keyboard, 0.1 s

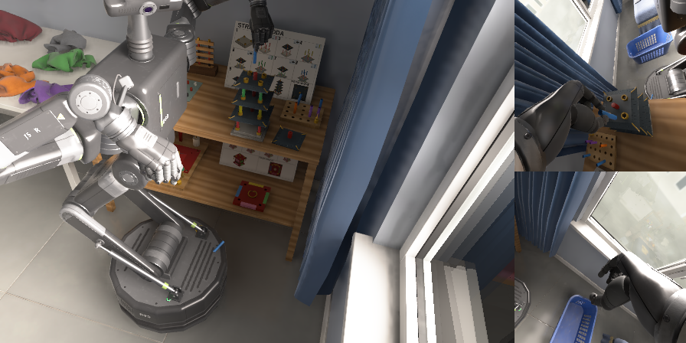R -160 597 572, 0 100 -1, 99 -1 -16, 23, tips 15 20 125, 15 73 125, 7 44 74, -10 40 66, -22 39 59. L 47 649 1311, 1 100 0, -26 0 97, 2, tips 15 -34 124, 16 -57 125, 7 -45 65, -10 -42 58, -22 -41 52. Base. Camera 1757, 6 70 71, 100 -8 0

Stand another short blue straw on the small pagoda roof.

L> a3 f5 s2 x2
